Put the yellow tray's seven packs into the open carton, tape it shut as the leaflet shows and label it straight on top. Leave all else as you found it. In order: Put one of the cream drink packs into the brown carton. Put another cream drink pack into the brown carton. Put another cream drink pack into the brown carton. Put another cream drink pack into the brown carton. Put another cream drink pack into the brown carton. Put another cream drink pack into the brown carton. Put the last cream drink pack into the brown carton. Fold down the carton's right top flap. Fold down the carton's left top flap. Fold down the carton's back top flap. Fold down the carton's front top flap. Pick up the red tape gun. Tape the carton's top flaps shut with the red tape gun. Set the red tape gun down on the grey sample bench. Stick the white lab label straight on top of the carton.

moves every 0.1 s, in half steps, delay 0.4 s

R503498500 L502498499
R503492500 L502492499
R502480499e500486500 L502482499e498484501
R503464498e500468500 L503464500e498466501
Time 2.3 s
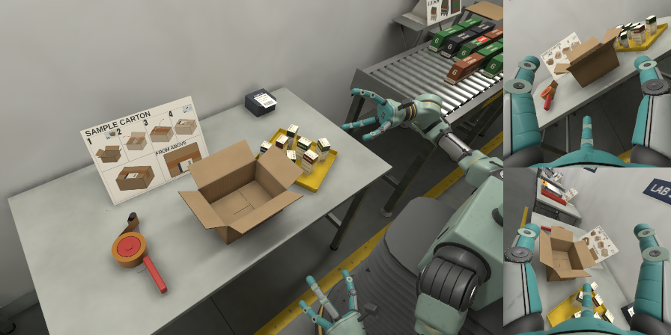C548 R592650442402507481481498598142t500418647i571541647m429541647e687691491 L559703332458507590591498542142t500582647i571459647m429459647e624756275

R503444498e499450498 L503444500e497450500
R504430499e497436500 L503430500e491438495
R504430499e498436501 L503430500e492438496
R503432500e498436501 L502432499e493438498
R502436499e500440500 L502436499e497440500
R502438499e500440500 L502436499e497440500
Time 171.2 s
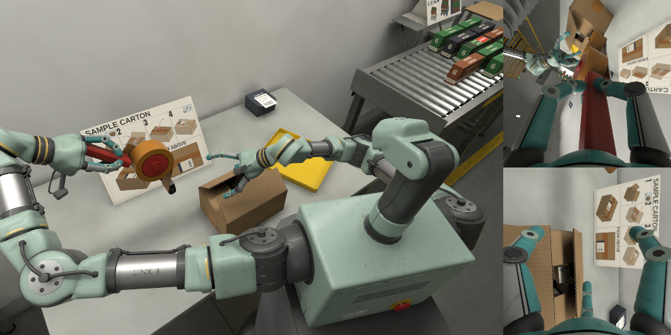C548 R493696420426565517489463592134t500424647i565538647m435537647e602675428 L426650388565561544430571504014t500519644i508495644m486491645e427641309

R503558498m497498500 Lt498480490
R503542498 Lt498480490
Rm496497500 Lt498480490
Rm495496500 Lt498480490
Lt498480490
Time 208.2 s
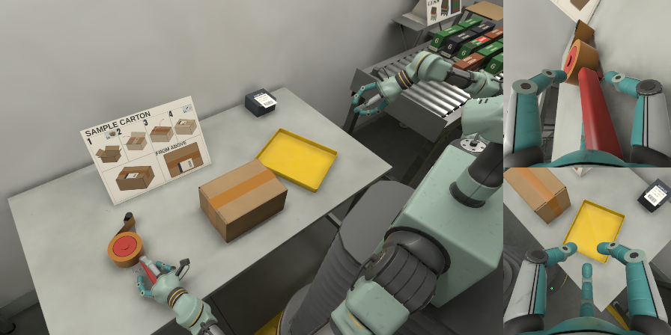C548 R609668481436576507548533582036t500474647i522513647m478513647e714640463 L435746361429526565568549555063t500539646i536479646m467481646e527709279

hold
hold
L500496497
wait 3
L511486491
L519474483
L529452475
L532432473
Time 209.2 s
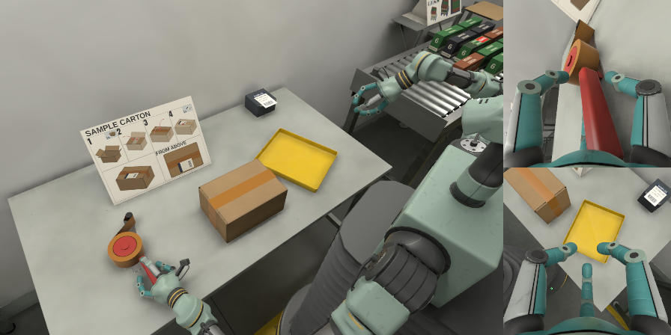C548 R609668481436576507548533582036t500474647i522513647m478513647e714640463 L434746361429526565568549555061t500539646i533480647m467481646e527709279

L531402471e481424423
L528378474502502496500
L516360485503504488500
L505354496503504478500
L491364505501504469500m500500501
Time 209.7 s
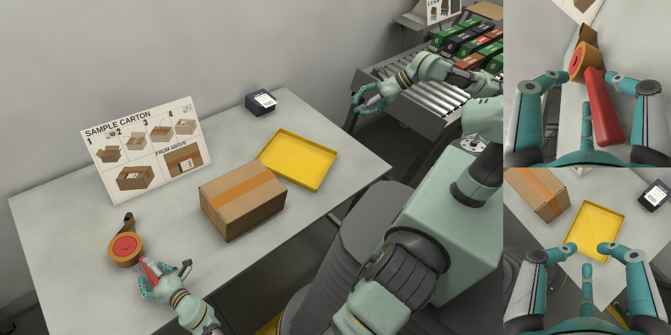C548 R609668481436576507548533582036t500474647i522513647m478513647e714640463 L438739358429526565568549555061t500539646i533481647m467481646e527703269

L484380505501504466500
L481394505502504463500e446368499
L487400503502502463500
L492400503502502463500
L507398502501502459500
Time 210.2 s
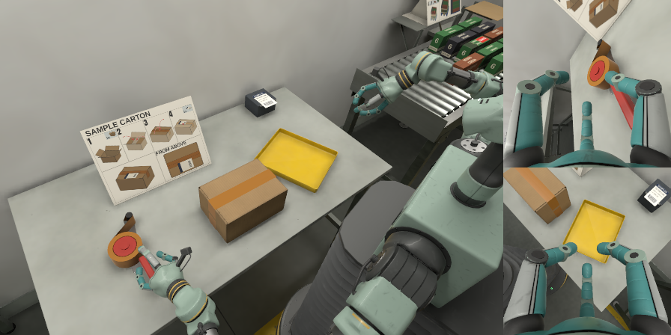C548 R609668481436576507548532582036t500474647i522513647m478513647e714640463 L440714357433533567574540554062t500539646i533481647m466480646e514674260

L522398503501502456500
L544400499502502453500
L568404496500502452500
L591412487499502450500
L609420481498500451500
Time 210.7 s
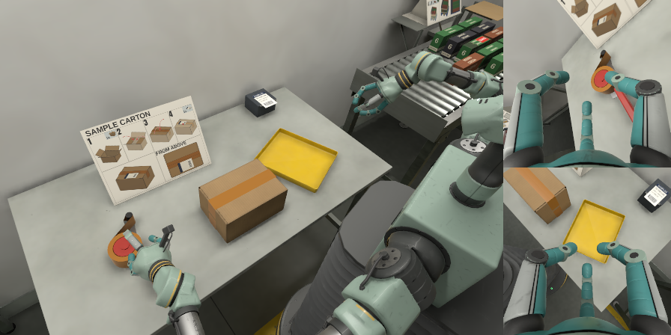C548 R609668481436577507548532582036t500474647i522513647m478513647e714640463 L437696358443547568582521554061t500539646i533481647m467480647e509656259

L626432473496500452500
L635440469496498455500
L643448465495496458500
L644454464494496459500
L637462465492496463500
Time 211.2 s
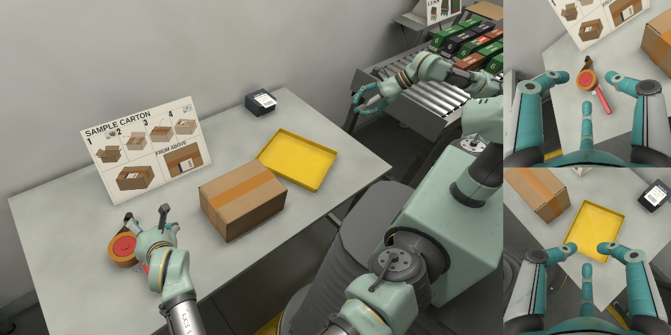C548 R609668481436576507548532582036t500474647i522513647m478513647e714640463 L452680356461562568584495554061t500539646i533481647m467480647e512648255

L625468469493496468500
L602476474495498474500
L577482481497498480500
L549488488
L527492492498500491500
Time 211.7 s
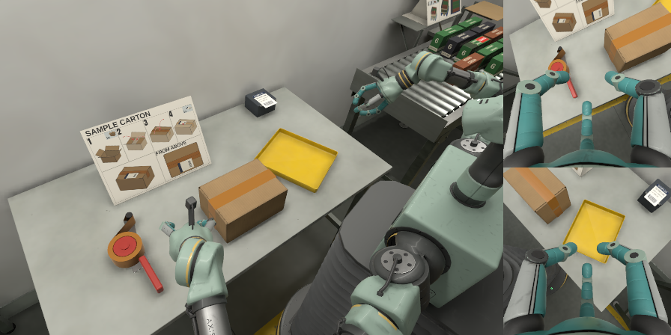C548 R609668481436576507548532582036t500474647i522513647m478513647e714640463 L478671350477573564579476556061t500539646i533481647m467480647e519641247

L512496496499500496500
hold
hold
hold
hold
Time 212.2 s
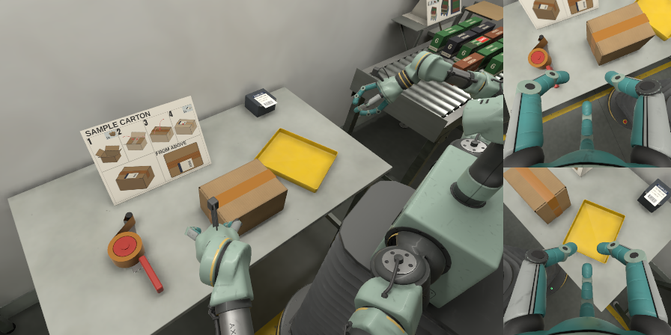C548 R609668481436576507548533582036t500474647i522513647m478513647e714640464 L490668347484576562576469557061t500539646i533481647m467480647e522639245

B500498502
B500489508
B499476518
B499462528
B499450536
B500442541
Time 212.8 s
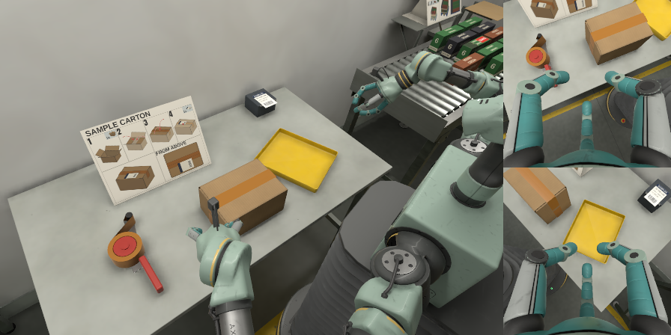C548 R608668481436577506547532583036t500474647i522513647m478513647e714640465 L491669345484576562574467558061t500539646i533481647m467480647e523639245

B500439544
B500440544
B500445540
B500455533
B500467524
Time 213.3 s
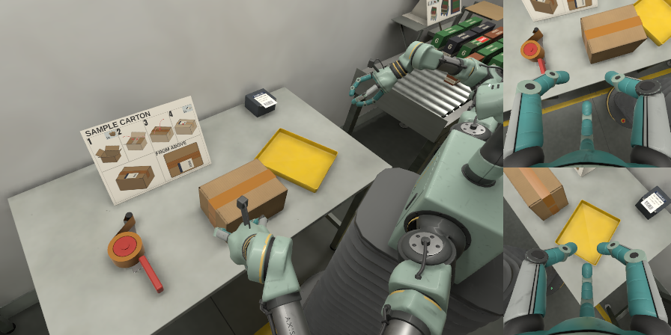C548 R609669498435576498536533587036t500474647i522513647m478513647e715640494 L510668349476577560567468567061t500539646i533481647m467480647e553639252

B500482514
hold
hold
hold
hold
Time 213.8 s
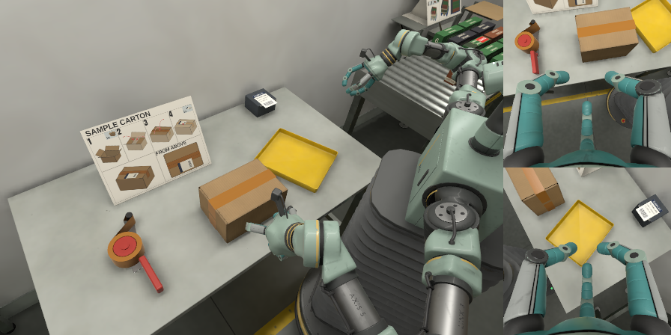C548 R606669512436576491527533591036t500474647i522513647m478513647e711641519 L523668353470577557559469574061t500539646i533481647m467480647e578639261

hold
hold
hold
hold
hold
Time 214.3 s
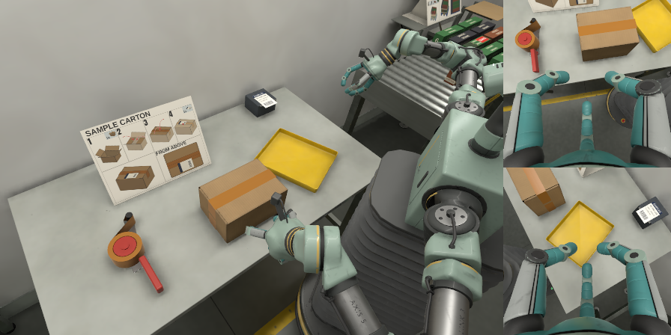C548 R605668510436577492527532591036t500474647i522513647m478513647e711640519 L522669352470577557559468574061t500539646i533481647m467480647e577639261

R496502501511492501500
R491508507521482501500
R485514514534474501500
R482518516540470502500
R479518516542468503500
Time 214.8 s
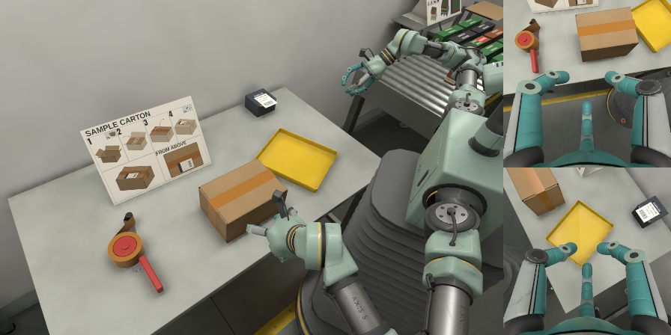C548 R606668511436576492526532591036t500474647i522513647m478513647e711640519 L523668352470577557559468574061t500539646i533481647m467480647e577639261

R479518516544466501500
R479518516544466501500
R479520516545466503500
R479520516545466503500
R481520517544466501500
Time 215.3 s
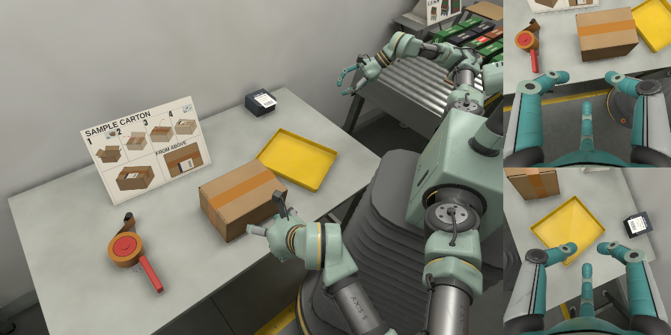C548 R602672514436577498508509599036t500474647i522513647m478513647e708642521 L523668352470577557559468574061t500539646i533481647m467480647e577639261

R481518517546466500500
R481520517544466499500
R478520517544466499500
R478520517544466499500
R478518517546468497500
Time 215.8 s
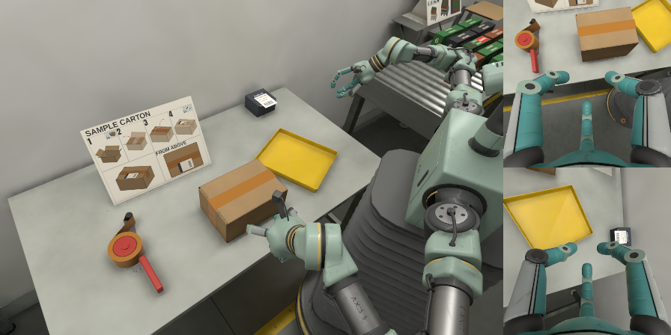C548 R598676518435576506485480597036t500474647i522513647m478513647e705643522 L523668352470577557559468574061t500539646i533481647m467480647e577639261

R479520516545468496500
R481520517545468496500
R481520517546468494500
R481520517545468493500
R479518516545468493500
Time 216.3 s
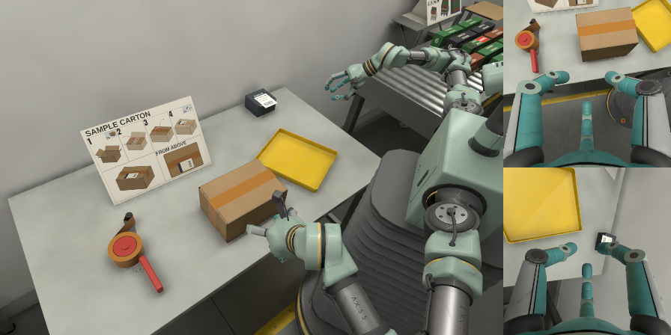C548 R593680521434574514465454581036t500474647i522513647m478513647e701645524 L523668352470577557559468574061t500539646i533481647m467480647e577639261

R479518516545468490500
R478518517545468490500
R478520517545470490500
R479520519545470490500
R479520516545470490500
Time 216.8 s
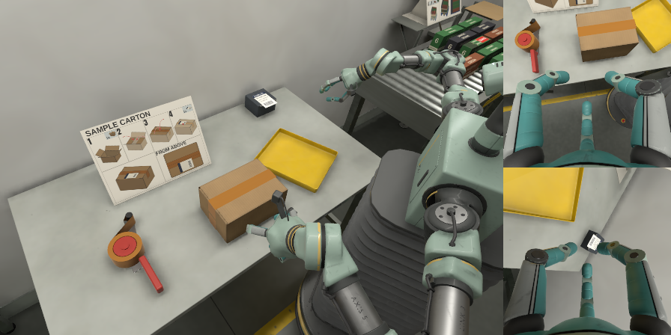C548 R589684525434572521447435555036t500474647i522513647m478513647e697647525 L523668352470577557559468574061t500539646i533481647m467480647e577639261

R481520517547470489500
R481520517546470487500
R479520516546470487500
R479520516546472487500
R479520516545472486500
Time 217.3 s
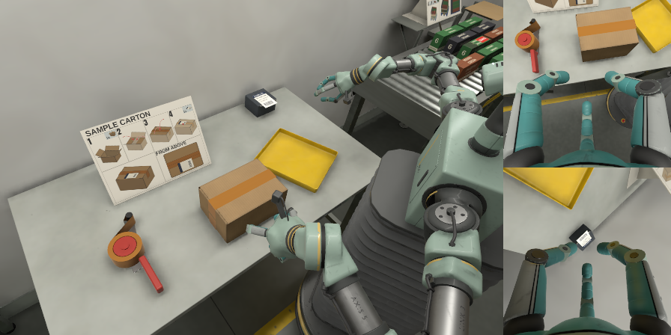C548 R584689529434569530434428518036t500474647i522513647m478513647e693650526 L523668352470577557559468574061t500539646i533481647m467480647e577639261

R479520516545472486500e474508505
R479518519546472484500e472512504
R479518519545472483500e472512504
R479520519545472483500e471518502
R481520517544472481500e471516502
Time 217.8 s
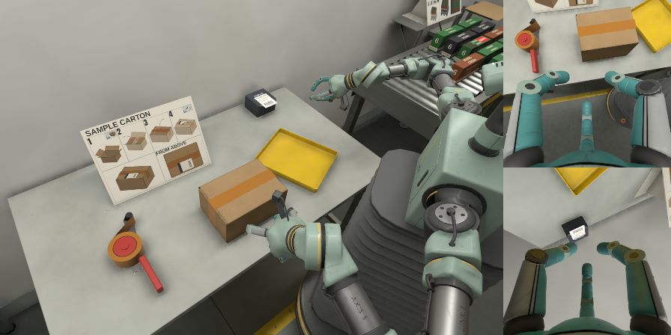C548 R580693532434565536427433487036t500474647i522513647m478513647e688653527 L523668352470577557559468574061t500539646i533481647m467480647e577639261

R479520516545474480500e472516504
R479520516545474480500
R478518517545474480500
R478520517545476480500
R479520519546476477500
